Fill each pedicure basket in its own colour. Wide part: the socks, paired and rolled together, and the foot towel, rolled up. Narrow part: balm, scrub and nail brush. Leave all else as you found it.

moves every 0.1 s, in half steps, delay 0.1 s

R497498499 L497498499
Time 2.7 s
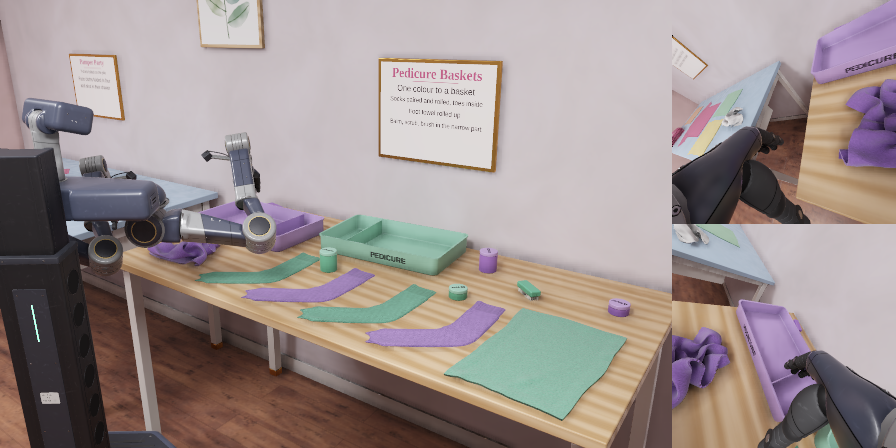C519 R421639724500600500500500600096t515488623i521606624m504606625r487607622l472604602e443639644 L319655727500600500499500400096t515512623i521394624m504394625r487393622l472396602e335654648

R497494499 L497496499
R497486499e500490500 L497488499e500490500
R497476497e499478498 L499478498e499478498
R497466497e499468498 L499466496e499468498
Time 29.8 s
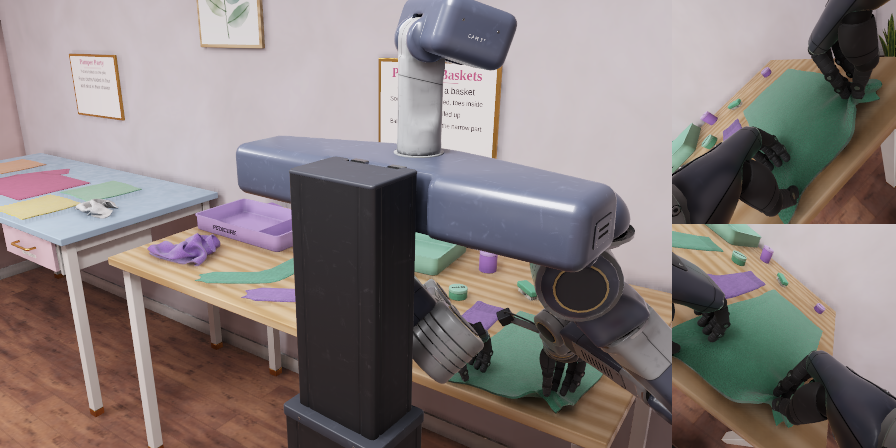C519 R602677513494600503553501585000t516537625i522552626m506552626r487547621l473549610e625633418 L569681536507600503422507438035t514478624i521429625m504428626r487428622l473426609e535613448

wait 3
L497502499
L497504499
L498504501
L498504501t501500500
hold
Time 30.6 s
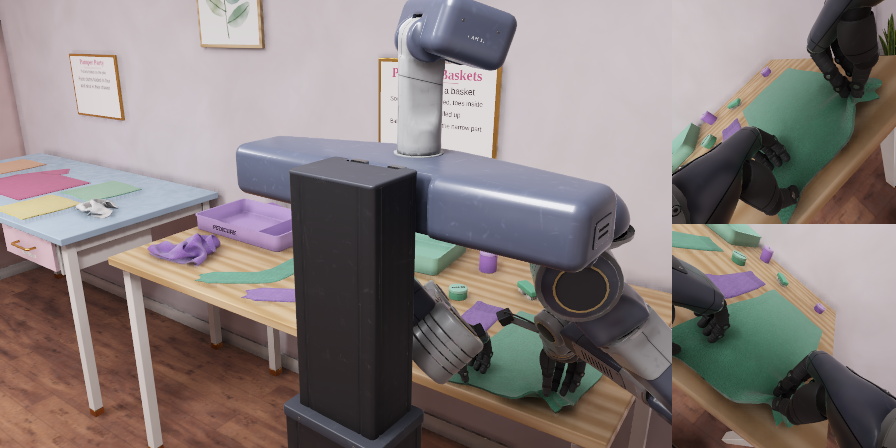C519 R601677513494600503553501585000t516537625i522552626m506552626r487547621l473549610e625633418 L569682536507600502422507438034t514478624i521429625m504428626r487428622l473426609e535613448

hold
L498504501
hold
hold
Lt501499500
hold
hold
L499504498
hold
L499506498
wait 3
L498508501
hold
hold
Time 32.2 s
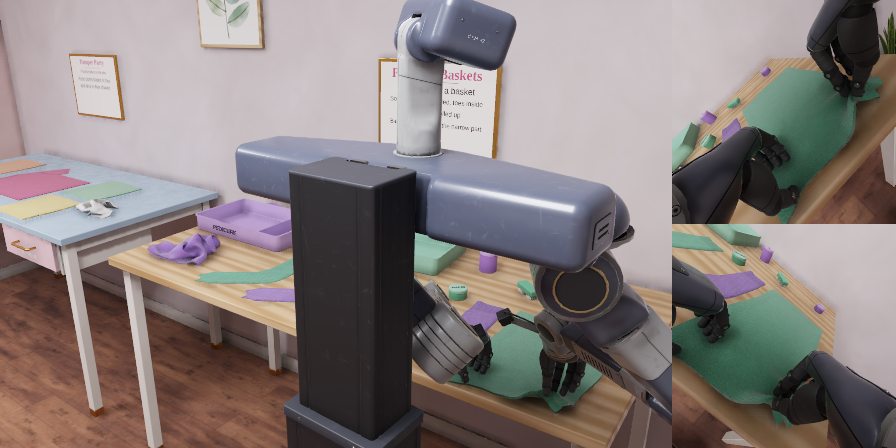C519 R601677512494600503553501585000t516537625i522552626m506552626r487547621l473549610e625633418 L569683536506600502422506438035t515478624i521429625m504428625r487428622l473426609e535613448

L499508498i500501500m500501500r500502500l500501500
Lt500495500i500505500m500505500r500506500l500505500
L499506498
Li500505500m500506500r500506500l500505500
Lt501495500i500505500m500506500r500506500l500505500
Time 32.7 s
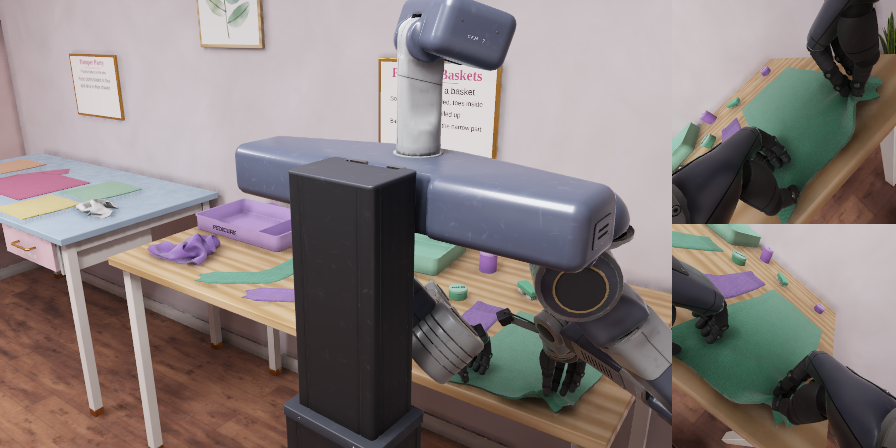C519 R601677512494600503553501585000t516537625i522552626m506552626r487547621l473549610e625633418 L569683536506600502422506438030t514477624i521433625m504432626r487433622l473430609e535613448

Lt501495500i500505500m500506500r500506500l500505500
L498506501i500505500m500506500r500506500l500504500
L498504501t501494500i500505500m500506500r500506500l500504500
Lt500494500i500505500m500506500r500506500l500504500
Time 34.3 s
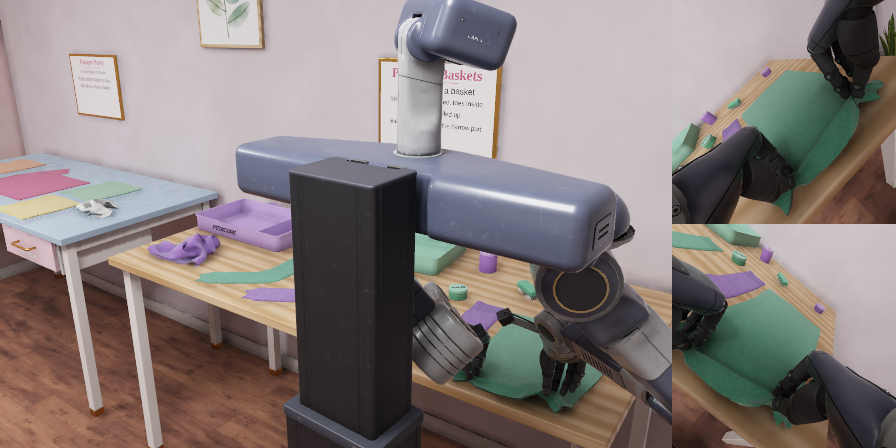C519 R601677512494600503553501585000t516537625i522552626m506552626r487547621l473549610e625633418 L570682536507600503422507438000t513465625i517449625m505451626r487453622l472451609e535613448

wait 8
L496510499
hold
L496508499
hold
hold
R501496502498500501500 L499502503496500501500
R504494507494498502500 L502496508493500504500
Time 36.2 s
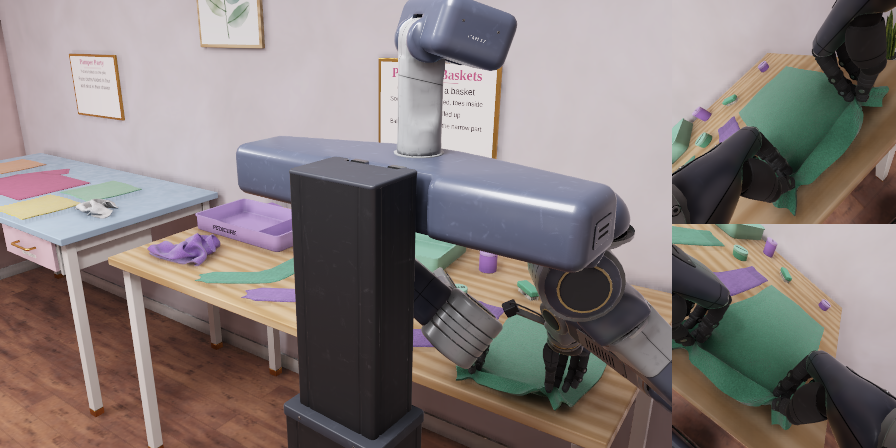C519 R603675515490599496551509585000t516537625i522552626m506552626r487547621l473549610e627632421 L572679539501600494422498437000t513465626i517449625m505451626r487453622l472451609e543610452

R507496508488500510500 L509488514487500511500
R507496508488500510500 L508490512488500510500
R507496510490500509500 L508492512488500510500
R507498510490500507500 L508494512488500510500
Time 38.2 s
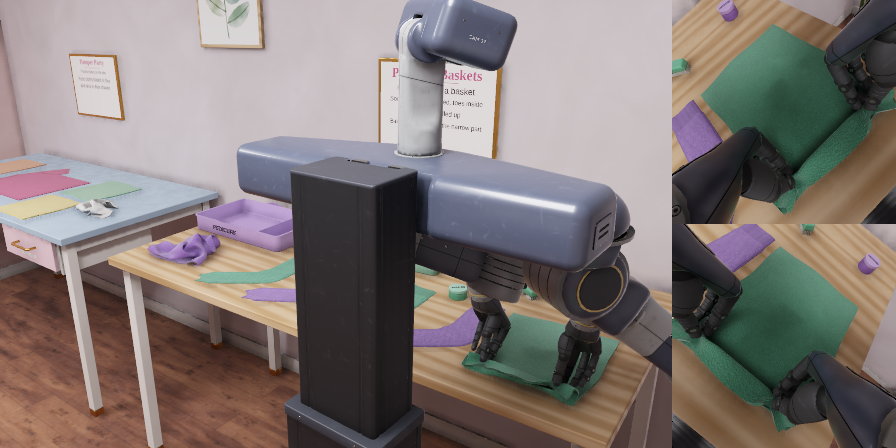C519 R610679523463586465543549576000t516537625i522552626m506553626r487547621l473549610e632626443 L580681548471586458431451447000t513466626i517450625m505451626r487453622l472451609e565602486

R497500499
Rt505542477 Lm500507496
R498496501t503531485i498484493m499495496r500506501l498505500 L498490501t503480492i503507497m499501497r500494500l499495501
R498492501497500499500t500507496i499502499m498507499r500511501l497514501e507488508 L499482503t502497497i503494500m499488500r500487500l499486501
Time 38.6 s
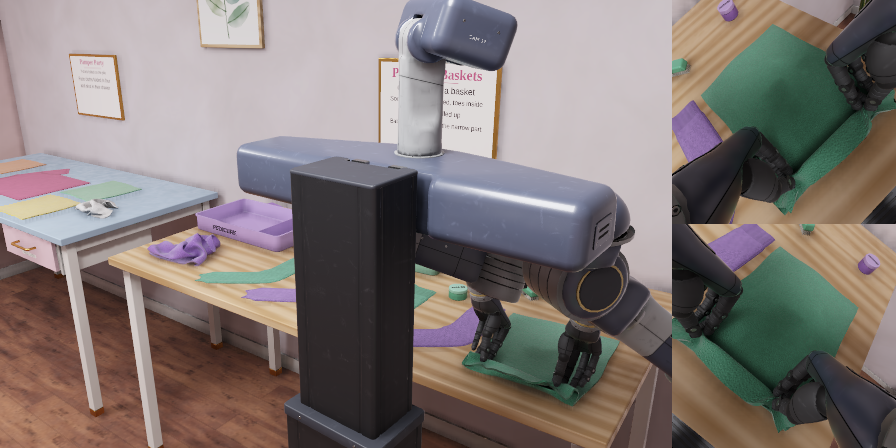C519 R610679523463586465543549576000t516537625i522552626m506553626r487547621l473549610e632626443 L580680549471586458431450447000t513466626i517450625m505451626r487453622l472451609e565602486

R498492501t499489499i499515499m498512499r499520500l499520500 Lt501509499i502483500m499482500r500479500l500478501
Rt497486499i496518499m499514499r500516500l501517500 L498496501t500513499i501482499m500484500l501483500
Rt499483500i497518498m499513500r501509499l502509499 Lt500514500i501484499m500488499r500489500l501491499
Rt500492500i499507500m500506501r501506500l501504499 Lt500506500i501494500m500495500l501497499
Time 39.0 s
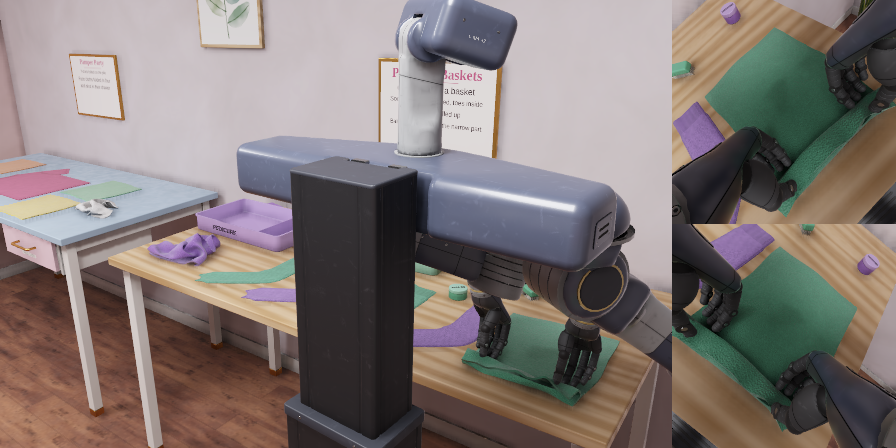C519 R610678523463586464543550575023t515528624i522566625m504566625r487566622l472569610e633625444 L580678549471586458431450447024t515473624i520433625m504434626r487433622l472430610e565601486

Rt500499500 Lt500501500
Ri500498501
Rl500501500 Li500501500
Ri500499500
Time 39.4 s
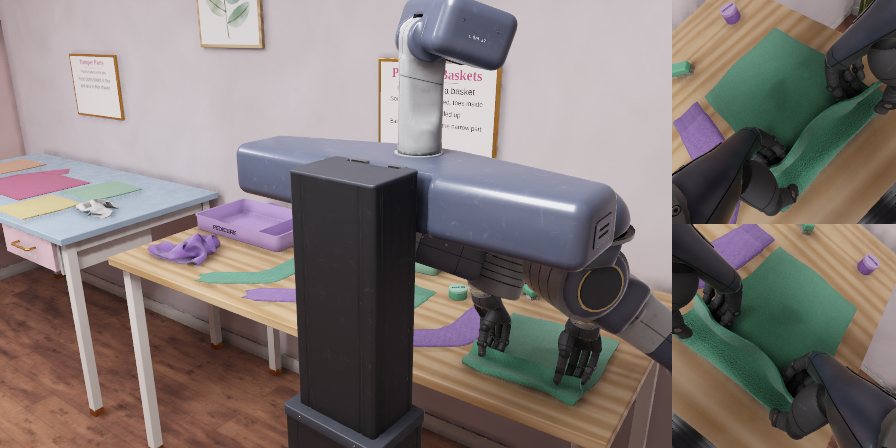C519 R610678523463586465543550576031t515524624i521570625m504570626r488570622l472571609e633625444 L580678549471586458431450447031t515476624i521430625m504431626r487430622l473428609e565601486

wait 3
R499494503504500499500t500494500i500506500m500506500r500506500l500506500 L500494500504500499500t500506500i500494500m500493499r500493500l500493500
R501488504505500496500t500487500i500513500m500513500r500512500l500513500 L501488504507500496500t500513500i500488500m500487499r500488500l500487500
R504482505508500493500r500512500 L504482505508500493500m500488500r500488500
R504480505510500491500 L504480505510500491500i500493500e501488489
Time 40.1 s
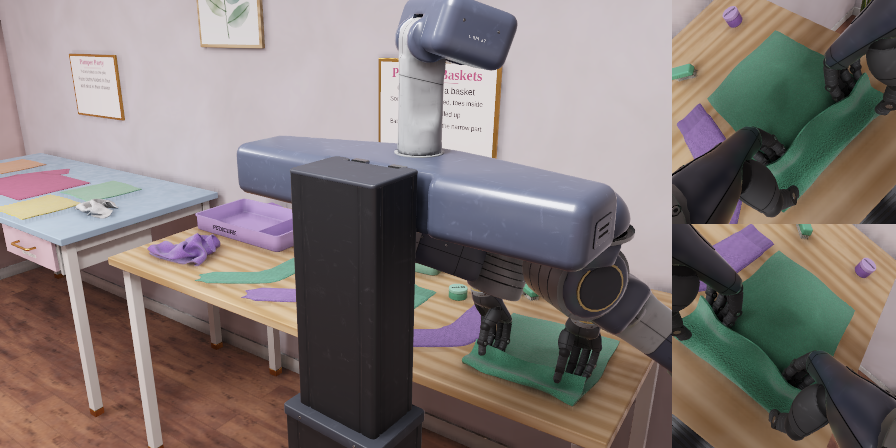C519 R611677524464587466543548577040t515519624i521575626m504575626r488575622l472578609e633625443 L581677549472587460430453446041t515481624i521425625m504425625r487425622l472422610e565600485

R501482504510500491500 L503482503510500491500
R500486500510500491500 L498486501510500491500
R495488497512500492500 L495488497512500490500
R492490496512500492500 L494490495512500490500
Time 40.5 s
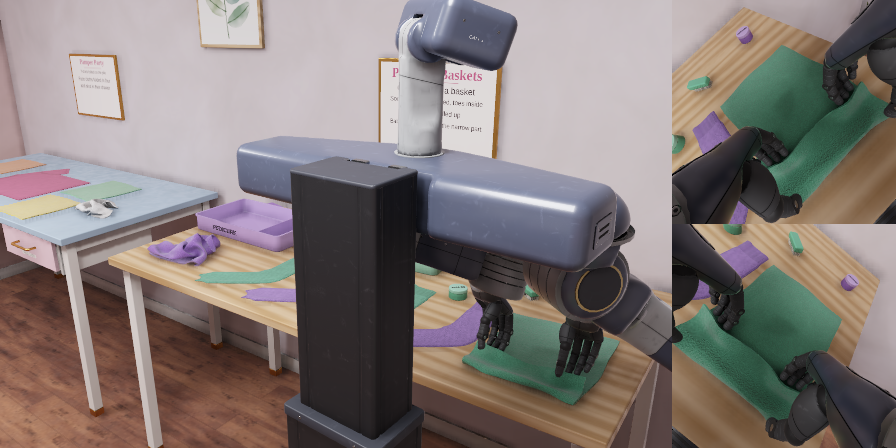C519 R612674525470592473546539580056t515511624i521582625m504583626r488583622l472585609e634625441 L582674551478592467428461443056t515489624i521418625m504418625r487417622l473416609e564598481

R494490495510500491500 L494490495510500491500
R494490495510500491500 L494490495510500491500
R494490495512500490500 L495490497512500490500
R495490497512500490500 L495490497512500490500
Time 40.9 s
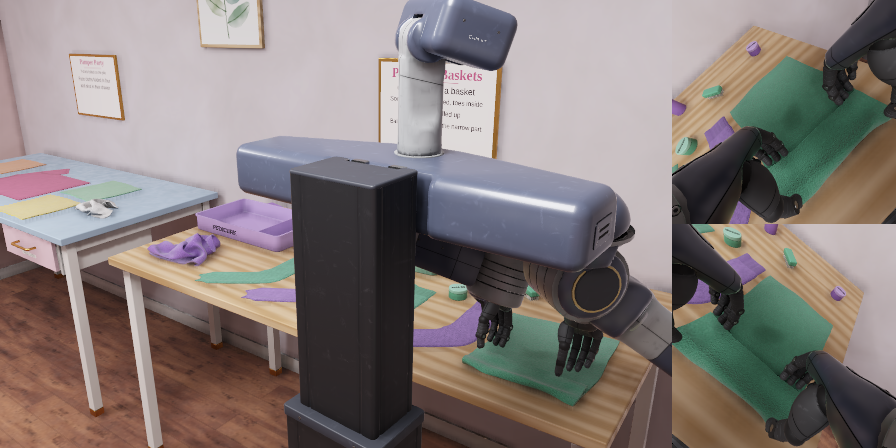C519 R611672524476595481548529583056t515511624i521582625m504583626r488583622l472585609e633626437 L582672550484595474425472440056t515489624i521418625m504418625r487417622l473416609e562599475

R495492497508500491500 L492492496508500493500
R495492497506500494500e501498491 L493494498506500494500
R495494497506500494500e504496492 L495494497506500494500
R495496497
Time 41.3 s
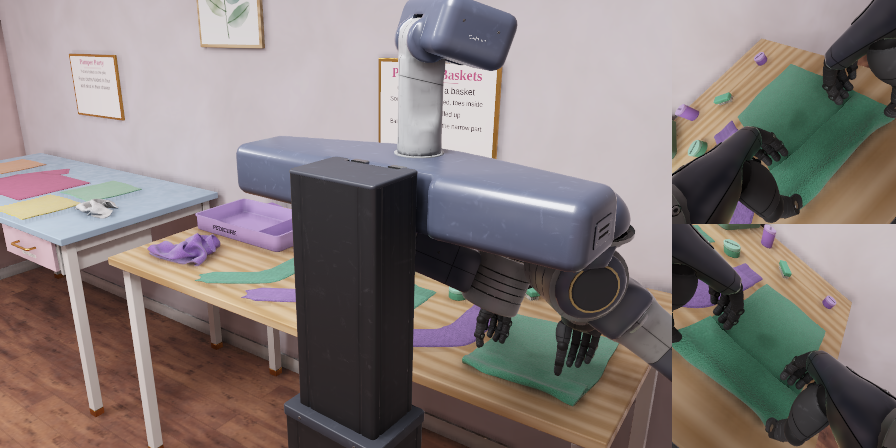C519 R611671524482597487550521584056t515511624i521582625m504583626r488583622l472585609e632627434 L581670550489598481424479438056t515489624i521418625m504418625r487417622l473416609e560600471

R497496499
hold
hold
L497498499502500499500
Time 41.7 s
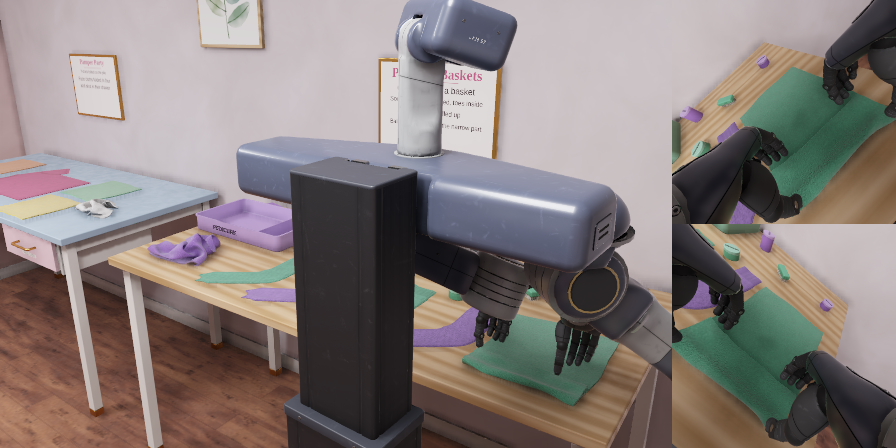C519 R611670524484598489550518585056t515511624i521582625m504583626r488583622l472585609e633627433 L581670550492598483424483438056t515489624i521418625m504418625r487417622l473416609e559600470

L497498499
hold
R497500499502500499500t500505500i500496500m500495500r500496500l500496500 Lt500494501i500504500m500504500r500504500l500503500
R496502499503498497500t500507500i500492500m500492500r500493500l500494500 L496502501501500497500i500511500m500511500r500511500l500511500
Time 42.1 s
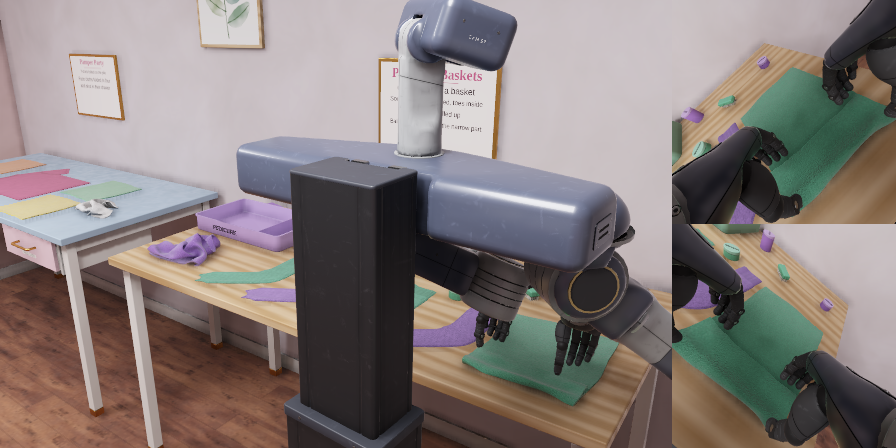C519 R611670524484598489550518585056t515511624i521582625m504583626r488583622l472585609e633627433 L581670549492598484423483438056t515489624i521418625m504418625r487417622l473416609e559600469

R496506499505498494500t501511499i500495499m500497499r500494500 L496506499505500494500t500494500i500510500r500507500l500510500
R496510499508500491500t500502500i500498500m500497499r500498500 L495512497508500493500t500496500i500505500m500506500r500506500l500504500e489510487
R495512497511500488500t500503500i500495500m500495500r500495500l500495500 L494514495510500493500t500496500i500502500m500502500r500503500l500502500
R495514497511500488500t500502500i500496500m500496500 L494514495512498490500t500496500
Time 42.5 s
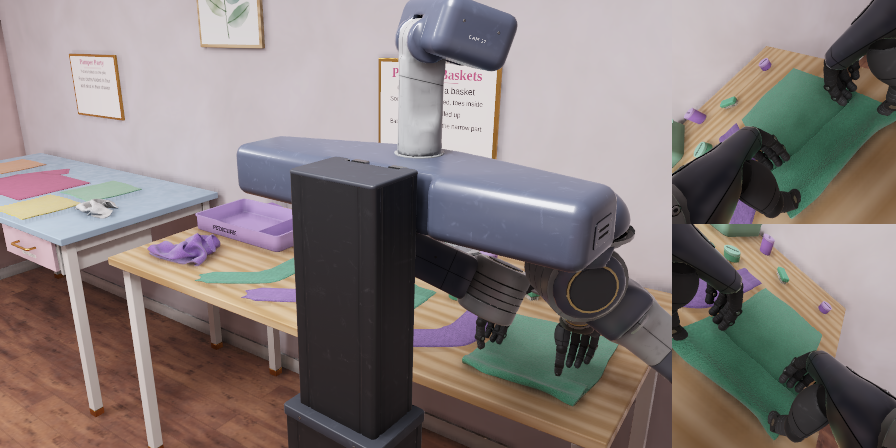C519 R611671524487599493550512586042t515520624i521576625m504577625r488577622l472579609e632628431 L581671550495599487423488437040t515483624i521428625m504428626r487426622l473425609e558602467

R495514497511500488500t500503500i500495500m500496500 L495514497513498489500t500499500
R495514497511500488500t501511498i500495499m500498499 L495516497512500490500t501495499i500503499m500502499
R495514497512498490500t502523494i500489497m500494498 L495516497512500490500t500498500i500501500m500501500
R496518499508498491500t500502500i500499500m500499500 L496518499510500493500i500499500
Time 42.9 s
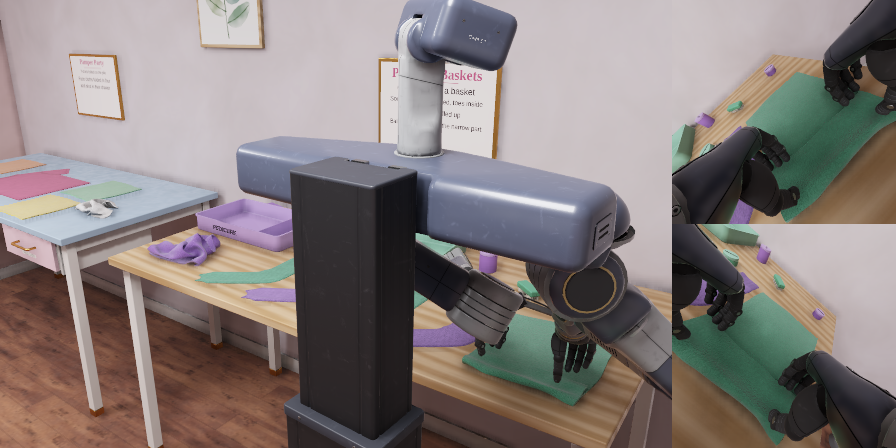C519 R611675524496600502551501586034t515523624i521571625m504572625r488572622l472575609e628631427 L581675549502600496423499436036t515479624i521429625m504429625r487428622l472426609e552607462

R496522499506500494500t500506499i500496500m500497500 L496522499507500496500m500499500
R496522499t498486503i500507502m500502501 L496520499i500499500
R497516499t499491502i500504501 L496516499
Rm500502501 L498508501
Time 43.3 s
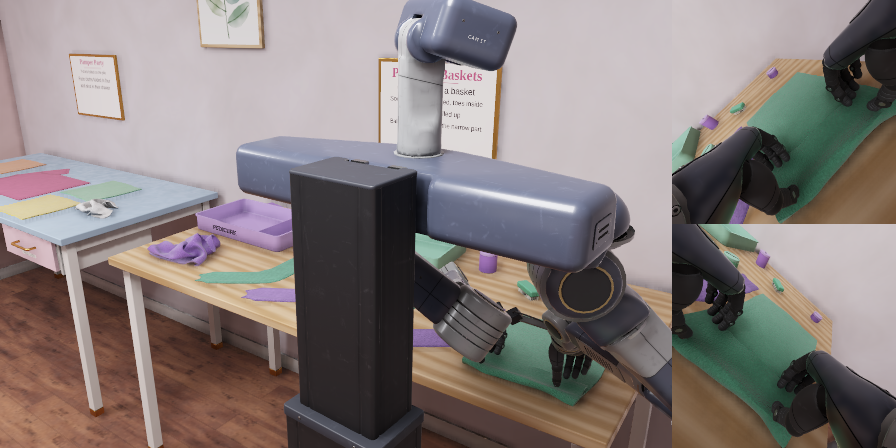C519 R611679524501600507550494586021t516532622i521566625m504569624r488572622l472574609e626633423 L580679549506600501423505436034t515478625i521428625m504429625r487428622l472426609e548612460

R498502501
hold
Rt500498500
hold
L497502499
R497502499t501499501 L497504499
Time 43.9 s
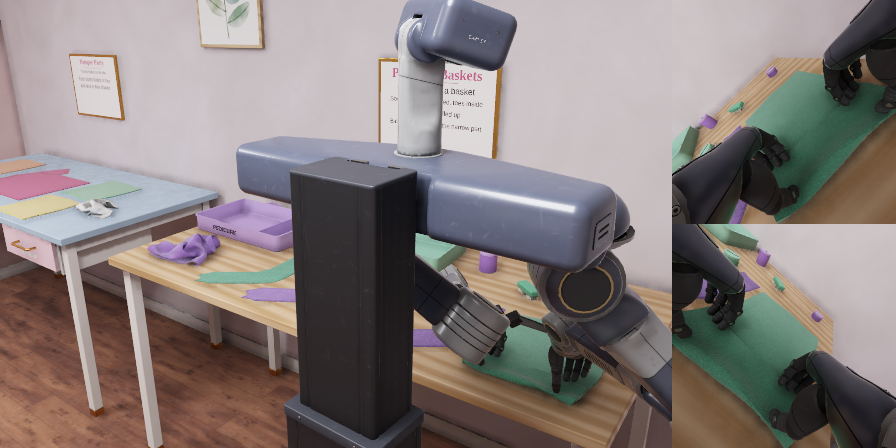C519 R611680524500600506550494586034t515522624i521571625m504571625r488572622l472574609e625634423 L580680549505600501423505436034t515478625i521429625m504429625r487428622l472426609e548613460

L498506501
L498506501
R498500501 L498506501
R498502501 L497504499
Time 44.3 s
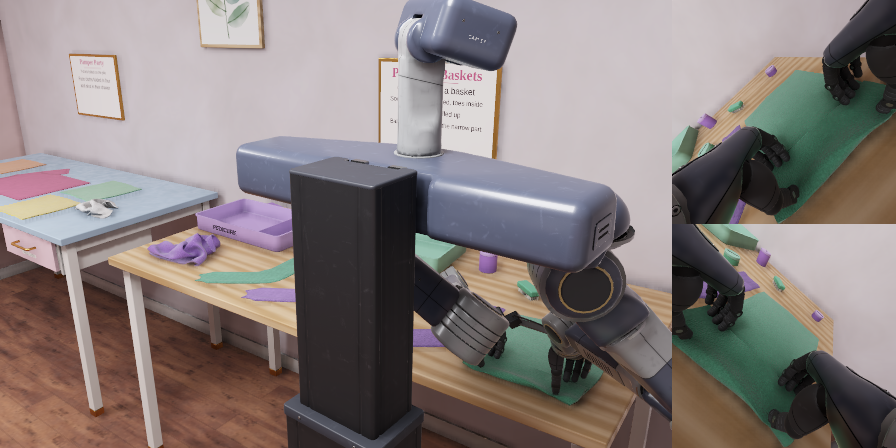C519 R611681523500600506550494586034t515521625i521571625m504571625r488572622l472574609e625634423 L580681549505600501423505436034t515478625i521429625m504429625r487428622l472426609e547614460

L497504499
Rt500501499
R498502501
L498504501
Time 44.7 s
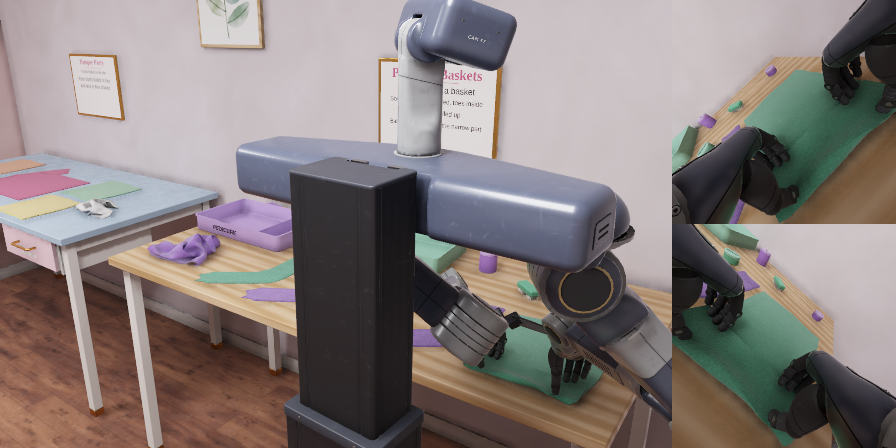C519 R611681524500600506550494586034t515522625i521571625m504571625r488572622l472574609e625634423 L580682549506600501423505436034t515478625i521429625m504429625r487428622l472426609e547614460

Lm500500501
R498502501
L497504499
hold
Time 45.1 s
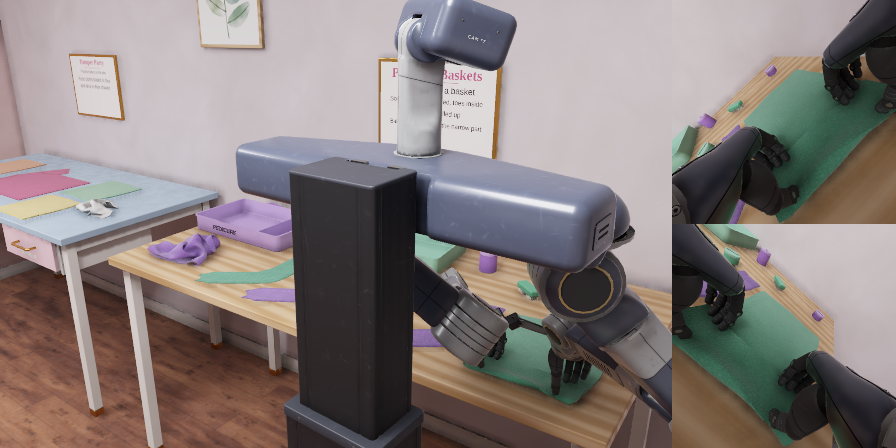C519 R611682524500600506550494586034t515522624i521571625m504571625r488572622l472574609e625634423 L580682549505600501423505436034t515478625i521429625m504429626r487428622l472426609e547614461

hold
hold
R498502501
hold
Rt500500501m500501500 Lm500499500
R498502501 L498506501
Li500500501
Ri500501500 Lm500499500
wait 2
Rt500507500i500495500m500495500r500495500l500495500 Lt500495500i500508499m500505500r500506500l500504500
R498504501
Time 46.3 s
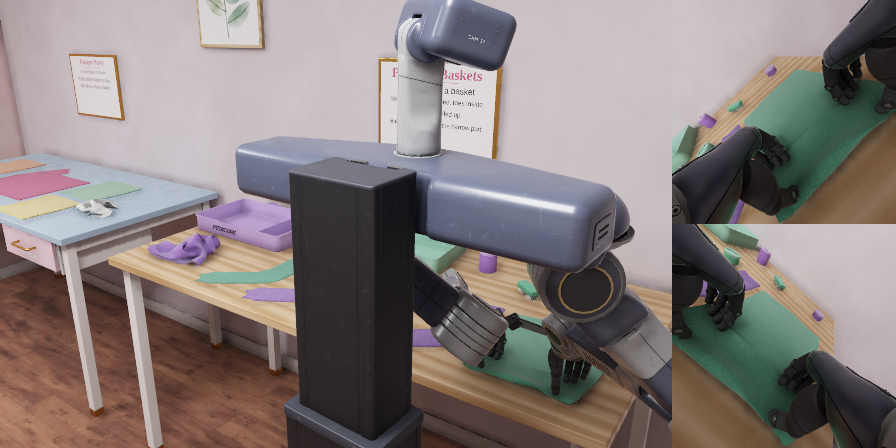C519 R611682524500600506550494586034t515522625i521571625m504571625r488572622l472574609e625634423 L580682549505600501423505436034t515478624i521429626m504429625r487429622l472426609e547614461

Ri500495500m500495500r500495500l500495500 Lt500495500i500508499m500505500r500506500l500504500
Rt500507499i500495500m500495500r500495500l500495500 L497504499t500494500i500506500m500505500r500506499l500505500
Rt500506499i500495500m500495500r500495500l500495500 Li500505500m500505500r500506500l500505500
Rt500506499i500494500m500495500r500495500l501495500 L497506499t500494500i500505500m500505500r500506500l500506500
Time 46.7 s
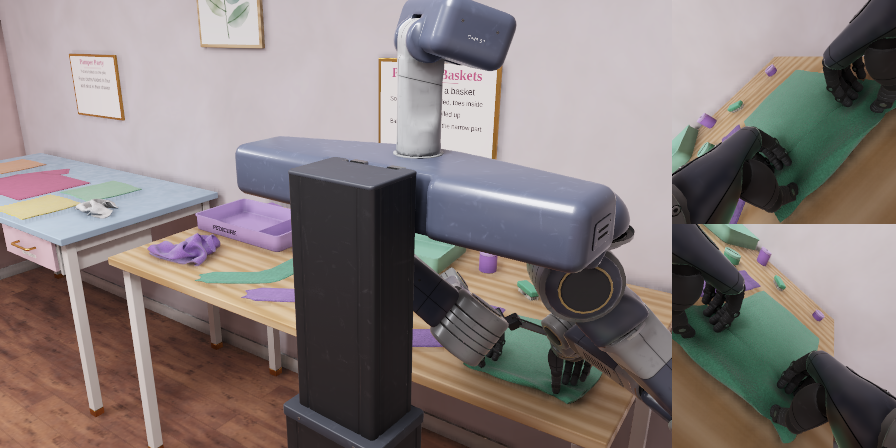C519 R610682524500600506550494586021t515529625i521566626m504565625r488565622l472568609e625634423 L580682549505600501423505436023t515474625i521437626m504435625r487437622l472432610e547614461

Rt500505500i500494500m500495500r500495500l501495500 Lt500493500i500507500m500505500r500505500l500506500
Ri500494500m500495500r500495500l500495500 Lt500497499i500507499m500505500r500506500l500506500
R497504499t500505500i500493500m500494500r500495500l500495500 L498504501i500508499m500505500r500506500l500506500
Rt500506499i500493499m500494499r500495500l500495500 Li500508499m500506500r500506500l500506500
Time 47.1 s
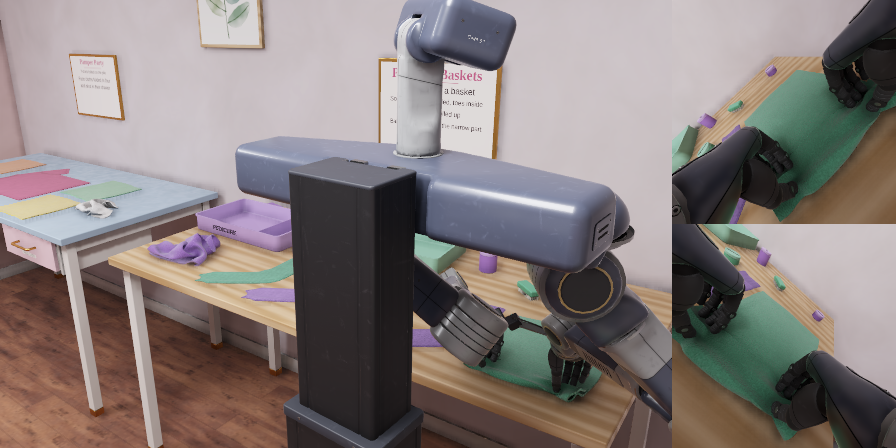C519 R610682524501600507550494586012t515533625i521560626m504560626r488559622l472561609e625634423 L580682549506600501423505436017t515473625i521442626m504440625r487443622l472440610e547614461

Rt500507499i500492499m500494499r500495500l500495500 Lm500505500r500507499l500506500
Rt500507499i500492499m500494499r500494500l500495500 Li500507499m500505500r500507499l501506500
Rt500502499i500497499m500494500r500494500l500495500 Li500507499m500506500l501506500
Rm500494500r500494500l500495500 L496506499m500506500l501505499
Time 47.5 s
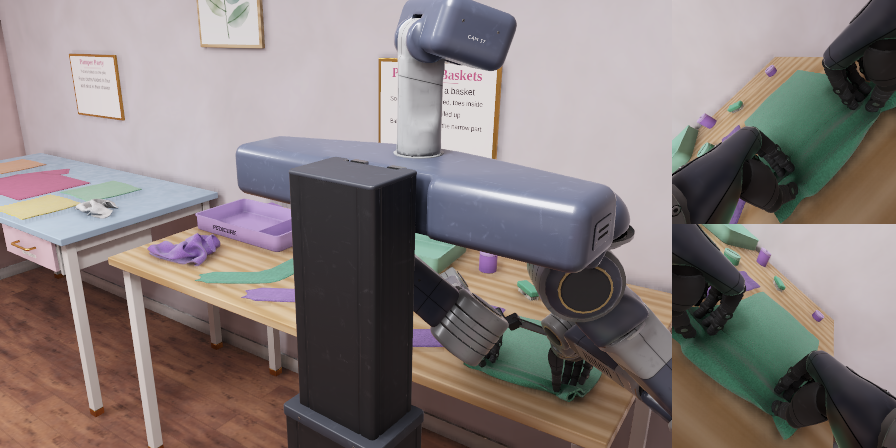C519 R610682524501600507550494586006t515534625i522555627m504556626r488553622l472555609e625634423 L581682549506600501423505436012t515474625i522448626m504446626r487451622l472447610e547614461

Rm500493499r500495499l500495500 Lm500506500
Rt500504499i499497499m500498499l500496500 Lt501492499i499502499m500501499
Rt500513497i499493498m501496498 Lt502483496i498506498m500502498
R497504499t501522493i499488496m501495496r500499500 Lt502475493i498511496m501504497
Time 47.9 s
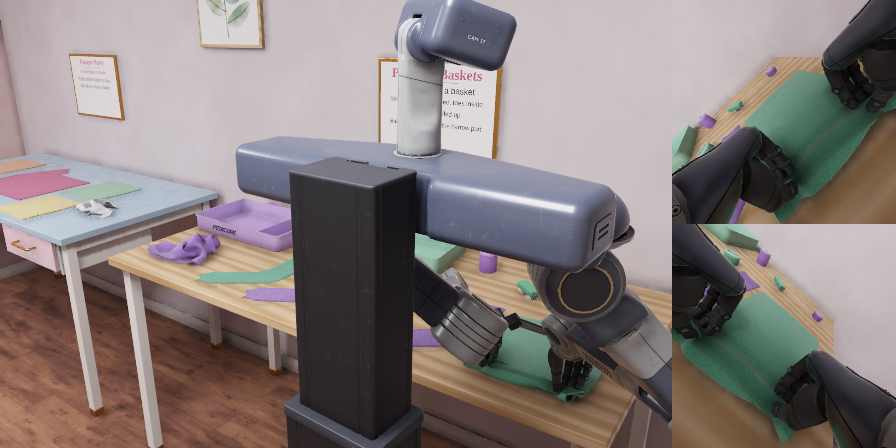C519 R610682524501600507550494586006t515533625i521555626m503553626r488548621l472550609e625634423 L581682549506600501423505436007t515473625i521451625m504451625r487453621l473451609e547614461

Rt502527490i499486494m501493496 Lt502474491i498513495m501506497
Ri499486494m501492496 L496504501i499514494
Lt503476491m500506497
R499504498 L496506501
hold
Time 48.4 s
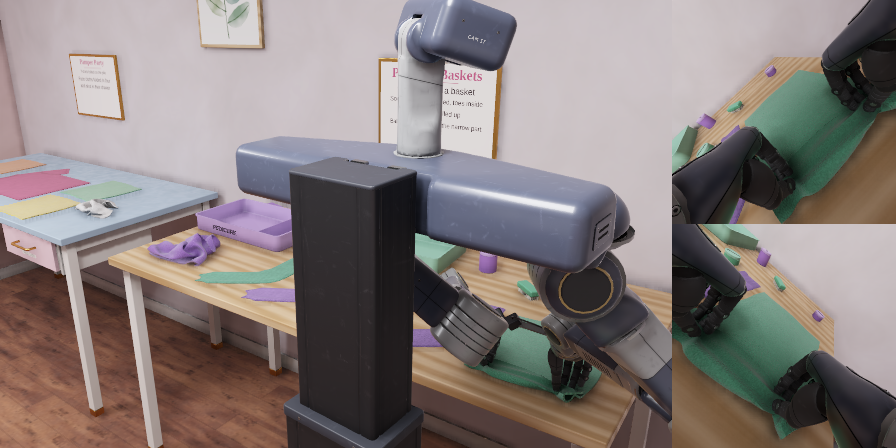C519 R610682524500600507550494586003t516536625i522554626m505553626r488547622l472549609e625634423 L581682549506600501423505436002t513468624i517451625m504452624r487453621l473451609e547614460

Li502514494m500506498
hold
hold
Lt503474491m501506497
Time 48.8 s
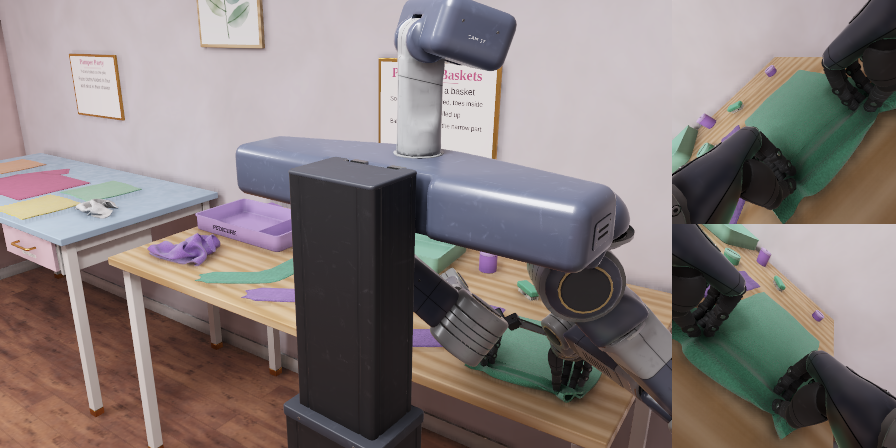C519 R610682524501600507550494586003t516536625i522554626m505553626r488547622l472549609e625634423 L581682549506600501423505436000t515468624i523454624m504453625r487453621l473451609e547614461

Li496509496
hold
Lm501506497
L496504499t503474491
hold
hold
Lm501507497
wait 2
R497498499498500501500 L496498499498500501500
